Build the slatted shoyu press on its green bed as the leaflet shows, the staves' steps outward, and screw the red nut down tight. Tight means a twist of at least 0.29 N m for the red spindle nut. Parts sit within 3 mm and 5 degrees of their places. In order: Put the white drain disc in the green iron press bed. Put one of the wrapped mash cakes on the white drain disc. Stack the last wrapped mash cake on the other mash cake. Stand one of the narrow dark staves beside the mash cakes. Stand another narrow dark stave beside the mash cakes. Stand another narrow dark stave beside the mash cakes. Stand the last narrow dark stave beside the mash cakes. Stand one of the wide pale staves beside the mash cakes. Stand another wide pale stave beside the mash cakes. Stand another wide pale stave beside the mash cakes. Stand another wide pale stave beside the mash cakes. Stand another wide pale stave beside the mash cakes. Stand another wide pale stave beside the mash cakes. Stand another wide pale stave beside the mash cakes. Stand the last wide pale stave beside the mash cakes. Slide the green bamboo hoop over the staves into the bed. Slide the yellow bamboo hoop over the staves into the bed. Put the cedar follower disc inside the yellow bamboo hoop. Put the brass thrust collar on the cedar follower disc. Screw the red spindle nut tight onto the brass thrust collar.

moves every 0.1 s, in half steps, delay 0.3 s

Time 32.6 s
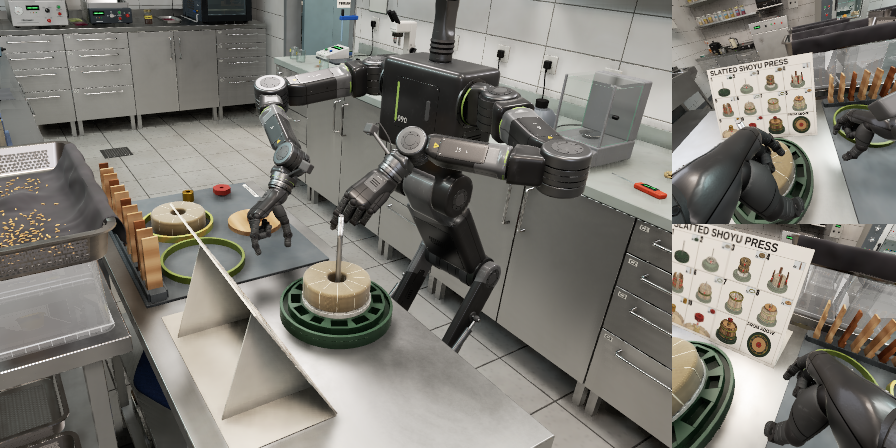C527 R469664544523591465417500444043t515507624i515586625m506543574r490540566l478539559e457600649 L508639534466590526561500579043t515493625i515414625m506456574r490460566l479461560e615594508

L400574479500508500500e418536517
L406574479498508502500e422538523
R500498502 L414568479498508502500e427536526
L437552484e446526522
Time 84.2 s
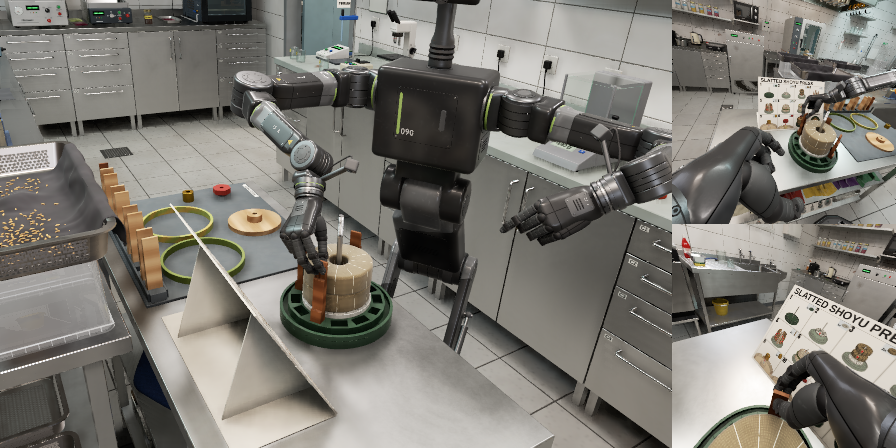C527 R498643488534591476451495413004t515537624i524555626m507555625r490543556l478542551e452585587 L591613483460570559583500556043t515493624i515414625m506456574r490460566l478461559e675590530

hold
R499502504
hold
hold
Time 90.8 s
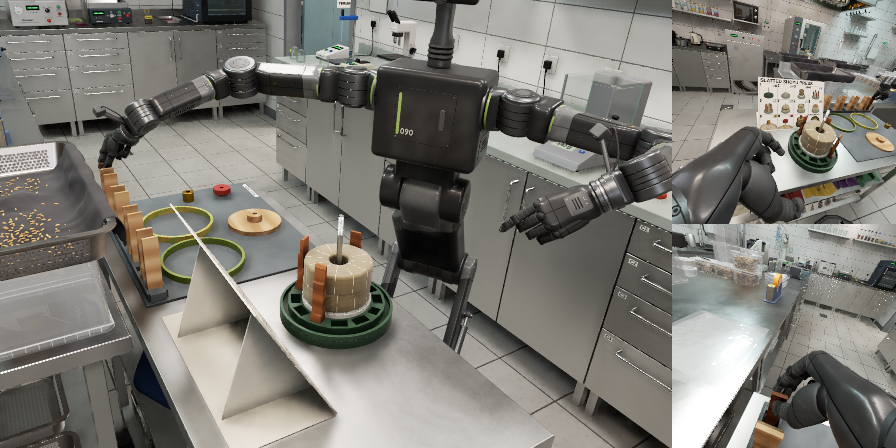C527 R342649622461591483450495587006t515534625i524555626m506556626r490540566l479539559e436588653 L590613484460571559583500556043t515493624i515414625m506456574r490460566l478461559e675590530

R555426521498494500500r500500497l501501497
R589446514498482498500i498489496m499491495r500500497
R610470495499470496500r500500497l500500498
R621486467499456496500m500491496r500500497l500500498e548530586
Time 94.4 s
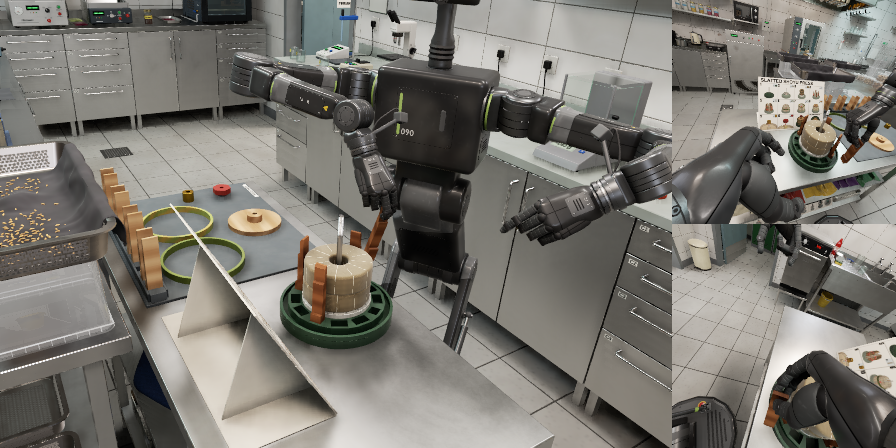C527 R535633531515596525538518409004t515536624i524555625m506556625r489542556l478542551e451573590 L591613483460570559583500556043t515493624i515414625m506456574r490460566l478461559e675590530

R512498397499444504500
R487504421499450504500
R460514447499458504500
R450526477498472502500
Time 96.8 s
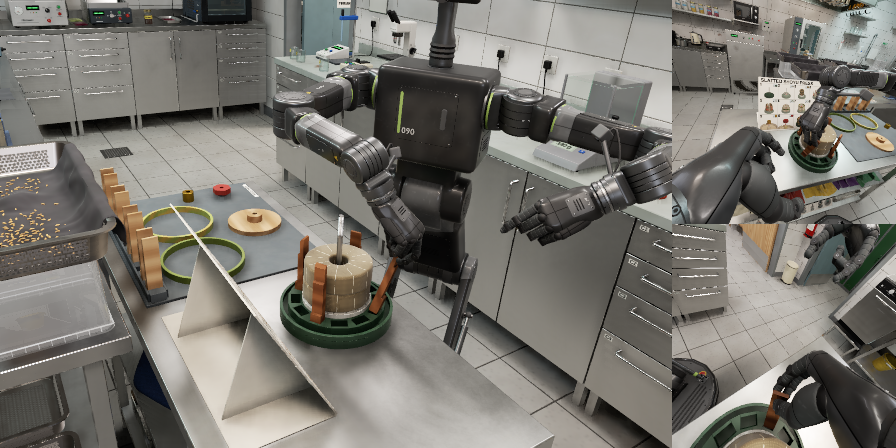C527 R538642501495597525586517451004t515537624i524555625m506555625r490543556l478542551e478589565 L591613483460570559583500556043t515493624i515414625m506456574r490460566l478461559e675589530

R459500496506500471500
R463504497504500473500
R469506498505500477500
R478508499504500483500
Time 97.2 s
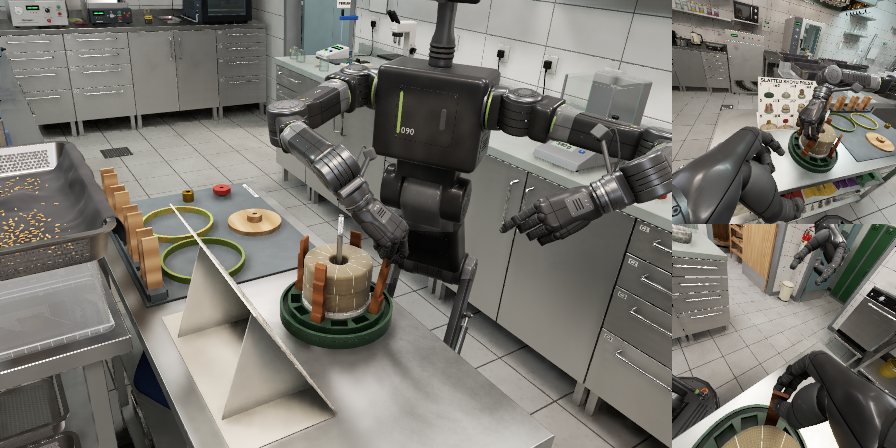C527 R532641499512595529587504452004t516537624i524555625m506555625r490543556l478542551e475595567 L591613483460570559583500556043t515493624i515414625m506456574r490460566l478461559e675589530

R484512498
R490512501
R494512501500500500500
R496510503
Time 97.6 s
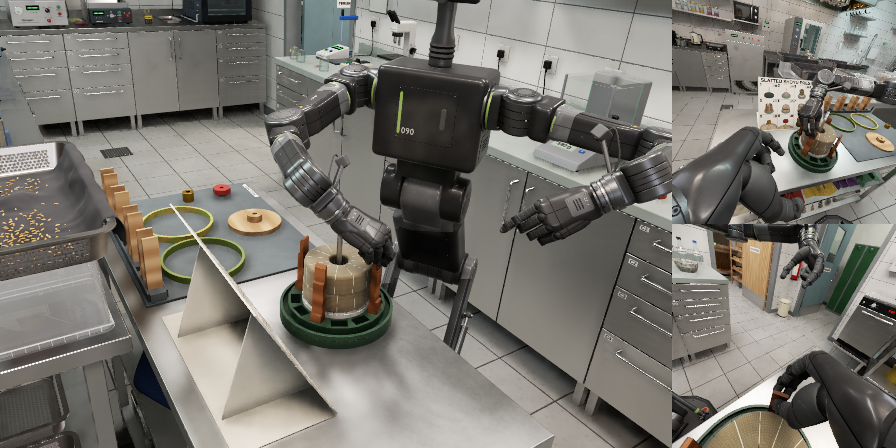C527 R527643498525591532587493451004t516537624i524555625m506555625r490543556l478542551e475600568 L591613483460570559583500556043t515493624i515414625m506456574r490460566l478461559e675589530

R498508502
hold
hold
R499502504t502517494i498490496m500492496
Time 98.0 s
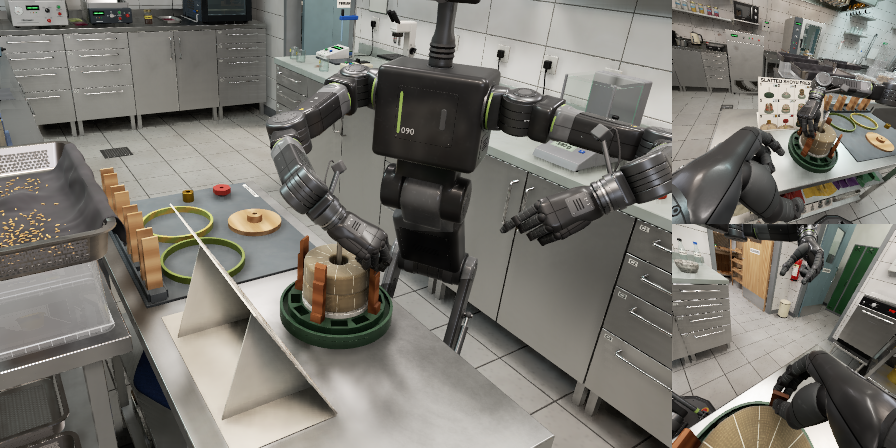C527 R526645498526591532587493452004t516537624i524555625m506555625r490543556l478542551e476602567 L591613483460570559583500556043t515493624i515414625m506456574r490460566l478461559e675589530

R499500504t501508497i499496498m500496498
Rt500499500i500501500m499500500
R499496504m499501500
R499484504t500499500i500502500m500502500
R500466502t500499500i500502500m500502500
R498430502t500497500i500504500m500504500e494460499
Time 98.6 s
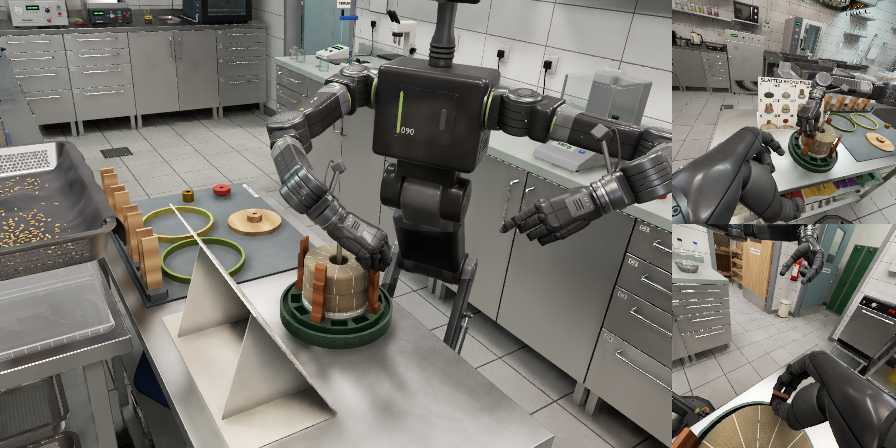C527 R526646498525591532587493452006t516535624i524556625m505556625r490543556l478542551e476602567 L591613483460570559583500556043t515493624i515414625m506456574r490460566l478461559e675589530

R495400507498500500500t500494500i500508500m500507500r500498503l501498502e488444498
R474382514496502503500t500495500m501506500r500499503l501497503e472438514
R451386525492506503500r500498506l501498505e452444531
R422408535487510506500r500499505e431456554
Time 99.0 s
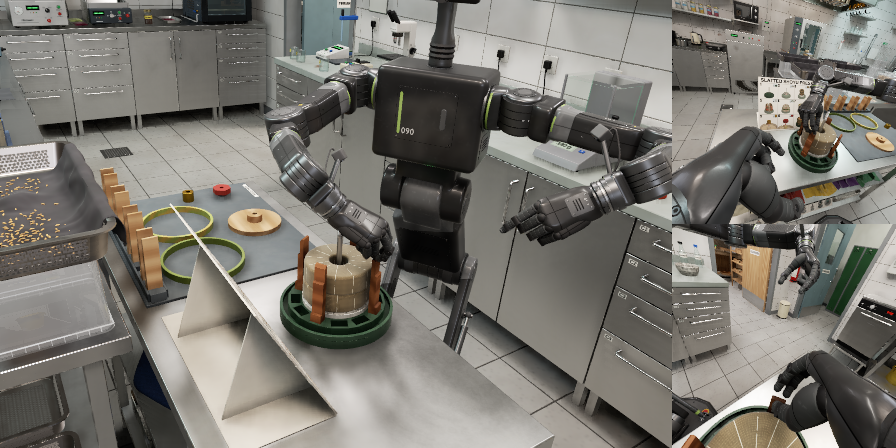C527 R526636498525591532587493451012t515532624i524560625m505560625r490543556l478541551e475599567 L591613483460570559583500556043t515493624i515414625m506456574r490460566l478461559e675589530

R399434546483514510500r500500504e419470570
R382464553484516512500r500500502l500500502e417484584
R378484553484518512500r500500502e422490592
R378494553482516515500l500500502e432494592
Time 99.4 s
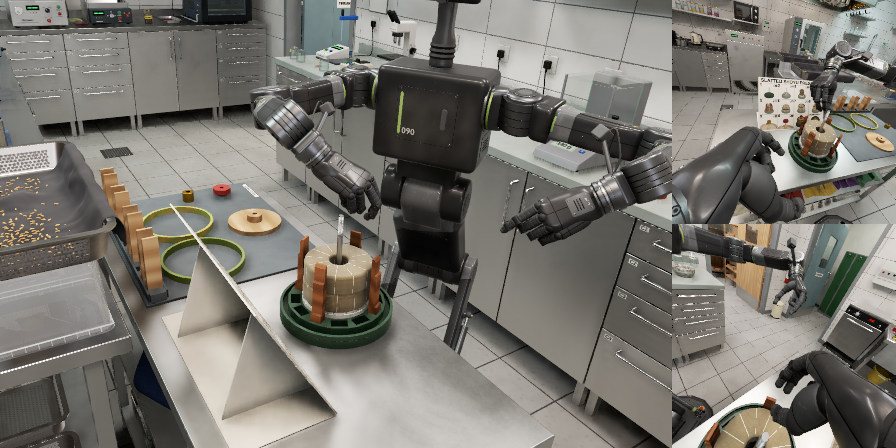C527 R514616502523594524585492448022t515529624i524565625m506565625r490541563l479539556e465587573 L591613483460570559583500556043t515493624i515414625m506456574r490460566l478461559e675589530

R380498553482516515500i499500500r500500502e440498595
R380500551482516515500
R377506547484518516500l501500501
R376512539484516516500
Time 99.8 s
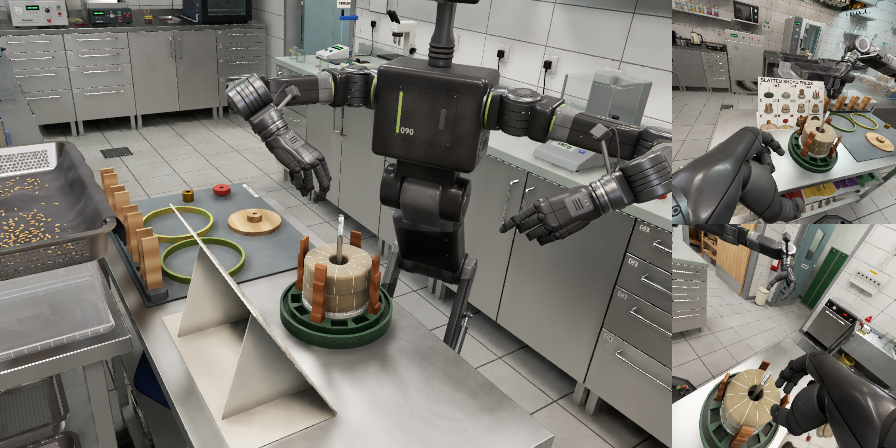C527 R489613511516598509579493439022t515528624i524565625m506565625r490541565l478539559e449585591 L591613483460570559583500556043t515493624i515414625m506456574r490460566l478461559e675590530

R375518531484516516500e477506568
R374528523486516518500
R375534517486518518500
R380542508486516518500
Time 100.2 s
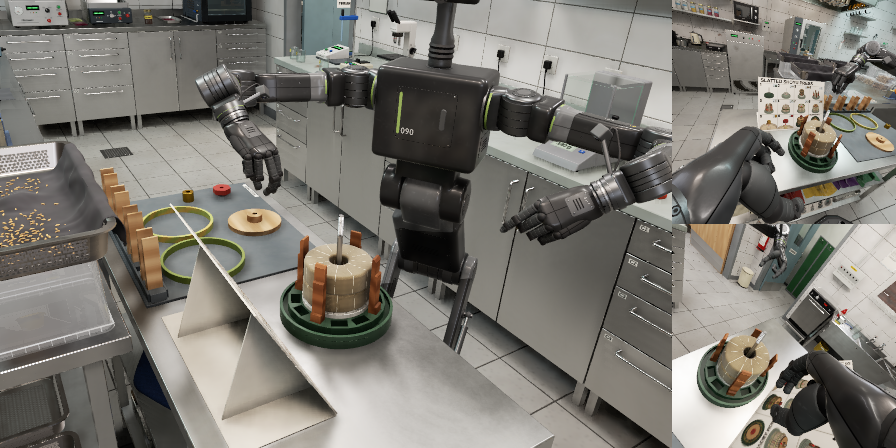C527 R464615519506600496572493431022t515528624i523565625m506565625r490541566l479539560e440586609 L591613483460570559583500556043t515493624i515414625m506456574r490460566l478461559e675590530

R381546502486516518500
R382552494487516520500e499514506
R386556492488516518500
R387558489489516520500
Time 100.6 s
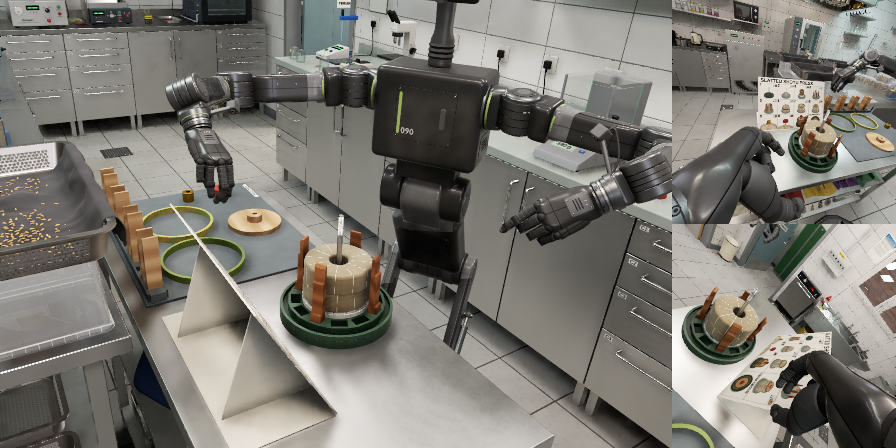C527 R438623520493599486564494423022t515528624i523565625m506565625r490541566l479539560e437589618 L591613483460570559583500556043t515493624i515414625m506456574r490460566l478461559e675590530

R397560488490514517500
R424562490492510513500
R457564494495506509500
R484554498
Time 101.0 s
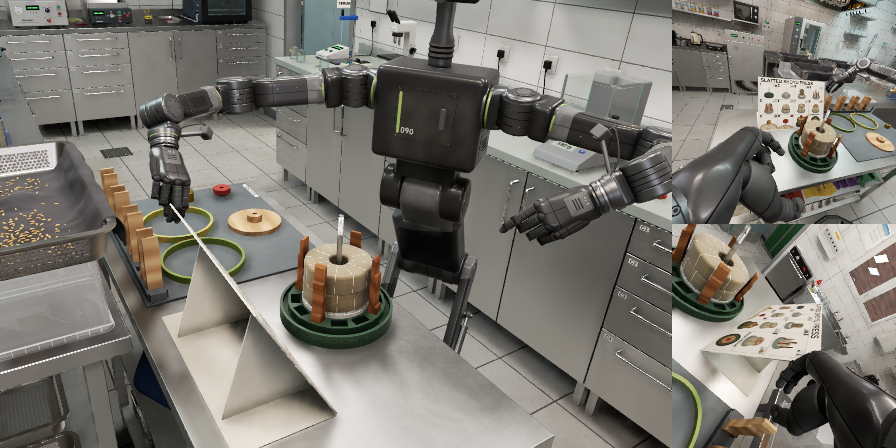C527 R415634518479596480556495417022t515528624i523565625m506565625r490541566l479539560e437592618 L591613483460570559583500556043t515493624i515414625m506456574r490460566l478461559e675589530

R498540500
R502520502
R502506502
hold
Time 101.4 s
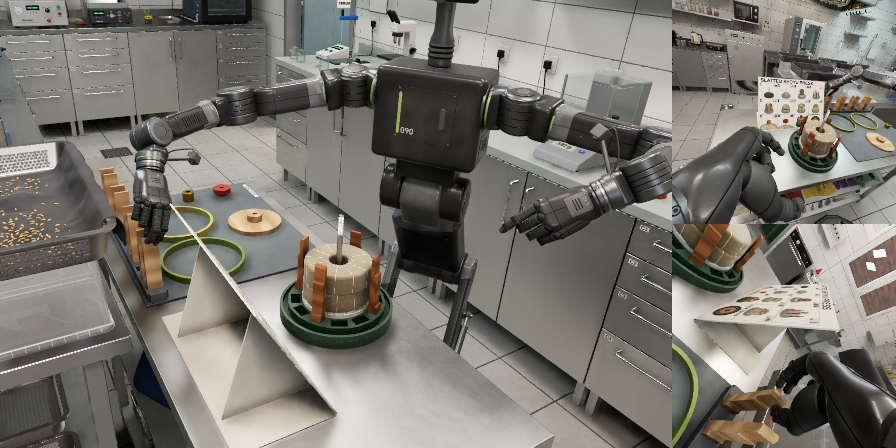C527 R406647516474594478553495415022t515528624i523565625m506565625r490541566l479539560e439598614 L591613483460571559583500556043t515493624i515414625m506456574r490460566l478461559e675589530

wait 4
R501498504
hold
hold
hold
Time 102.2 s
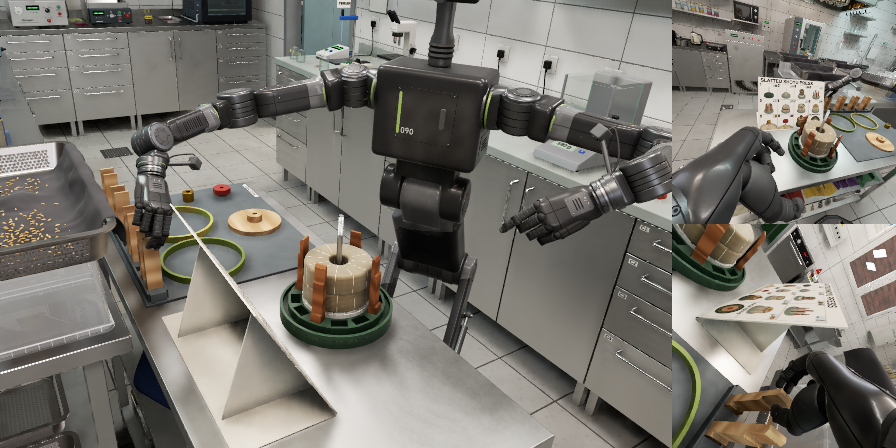C527 R406648516473594478553495415022t515528624i523565625m506565625r490541566l479539560e439600614 L591613483460570559583500556043t515493624i515414625m506456574r490460566l478461559e675589530

Rt500502500i500498500m500498500
Rt500505500i500496500m500495500
Ri500496500
Rt500504500i500496500m500495500
Rt499504500i500496500m500495500
Rt499504500i500496500m500495500
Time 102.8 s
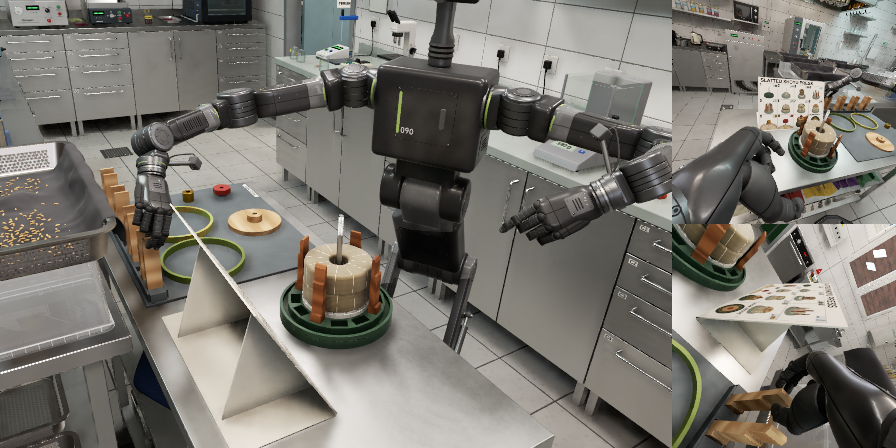C527 R406649516473594478553495415018t515530624i523564625m506563625r490541566l479539560e439600614 L591613483460570559583500556043t515493624i515414625m506456574r490460566l478461559e675589530

Rt500504500i500495500m500495500
Rt500499500i500495500m500499500
R501496504t500502500i500499500m500499500
R501482504t501511497i499498499m499496498r500500499l500500499
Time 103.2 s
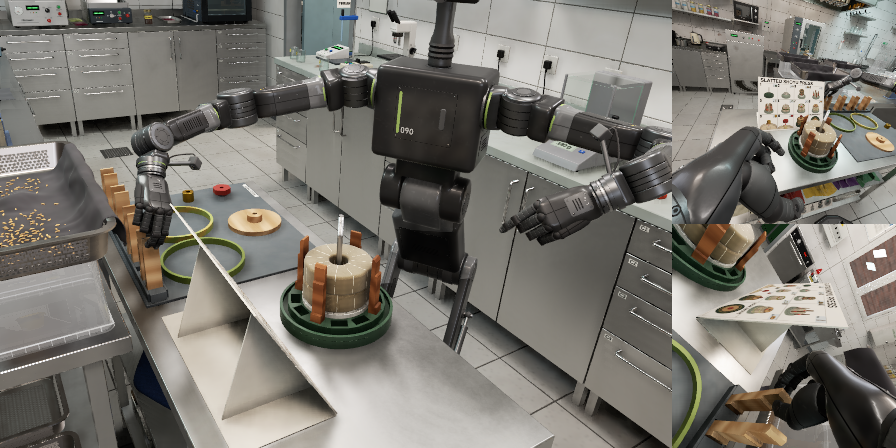C527 R406649516473594478553495415009t515535624i523559625m506557625r490541566l479539560e439600614 L591613483460570559583500556043t515493624i515414625m506456574r490460566l478461559e675589530

R503462506t502519493i499495497m499492496r500500497l500500497
R520436515t502523491i498490496m499489494l501500497e488468528
R544418526t502520492r500500497l501501497e485462553
R569408533498492498500t502520492i498489496m499488494r500500497l501501497e486464560
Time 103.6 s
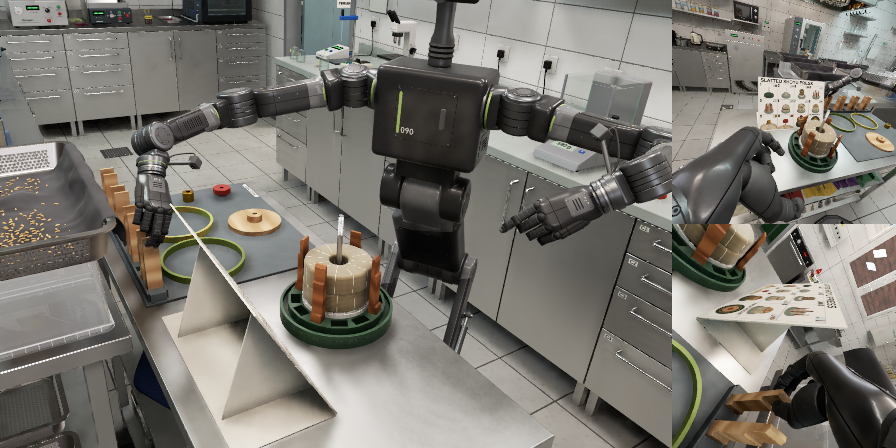C527 R406648517473594478553495415006t515535625i523557626m506556626r490541566l479539559e439599615 L591613483460570559583500556043t515493624i515414625m506456574r490460566l478461559e675589530

R584402527494482499500e491470552
R583398513492472497500r500500497l500500498e495472523
R578390495490464497500e499472494
R585394484487454496500m500489495r500501497l500500498
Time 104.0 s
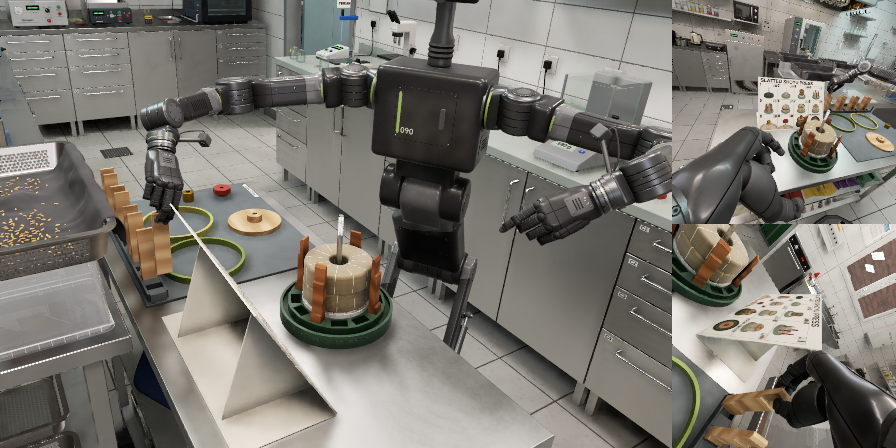C527 R414633520474594477554494416004t515537624i523556625m506555625r490541562l479540555e436593623 L591612483460570559583500556043t515493624i515414625m506456574r490460566l478461559e675589530

R598410480485446494500
R610430479483440492500
R618450476483434490500t501521492r500501498l500501499
R624472475482430488500e517514431
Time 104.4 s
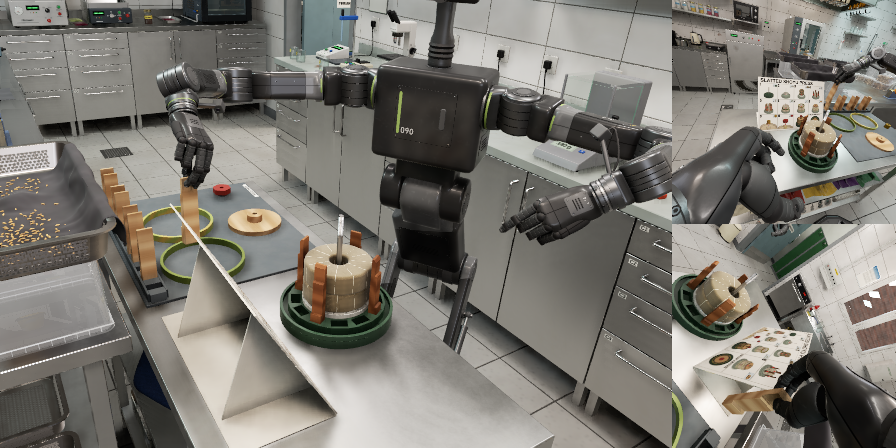C527 R431612521482592465572488432004t515537624i523556625m505555625r490541559l479540553e435588625 L591613483460570559583500556043t515493624i515414625m506456574r490460566l478461559e675590530

R623492473482428486500e522518424
R614524474486436486500e526530426
R596558479490446487500r499501499l500501499e527544436
R565590489495466491500e519550465
